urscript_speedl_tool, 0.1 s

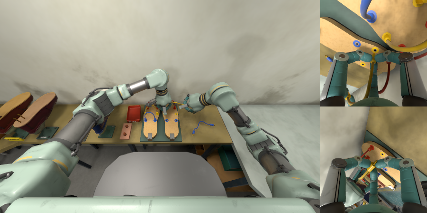R 137 473 412, -43 79 43, -17 39 -90, 13, tips 0 -16 132, 12 6 132, -13 8 131. L 29 519 414, 13 99 -4, -89 13 44, 8, tips 0 11 131, 11 -6 131, -10 -6 131. Base. Head 0 49. Camera 581, 0 75 66, 100 0 0

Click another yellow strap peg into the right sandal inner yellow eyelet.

speedl(in_tool([0.000, 0.000, 0.000, 0.00, 0.00, 0.00]), a=5) # right
rq_move(255) # right
set_thumb([0.000, 0.000, 0.000]) # right
set_index([0.000, 0.000, 0.000]) # right
set_middle([0.000, 0.000, 0.000]) # right
speedl(in_tool([-0.001, 0.001, 0.018, 0.36, 0.10, -0.02]), a=5) # left
rq_move(255) # left
set_thumb([0.000, 0.000, 0.000]) # left
set_index([0.000, 0.000, 0.000]) # left
set_middle([0.000, 0.000, 0.000]) # left
set_base([0.000, 0.000, 0.00])
set_head([0.00, 0.00])
